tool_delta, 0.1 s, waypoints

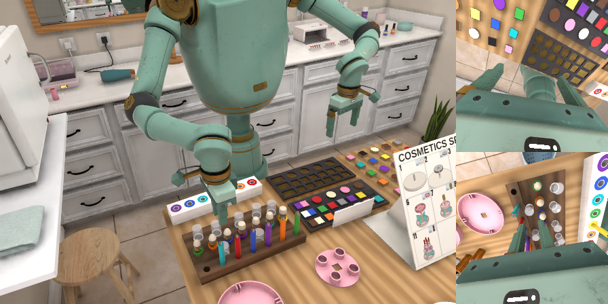R -53 557 560, 0 100 1, -40 -1 91, 26. L 351 542 930, -1 100 0, -83 0 -56, 110. Base. Camera 713, -3 55 83, 100 6 0

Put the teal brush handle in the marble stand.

R518463508502500499500 L500500500500501500500 B500500500
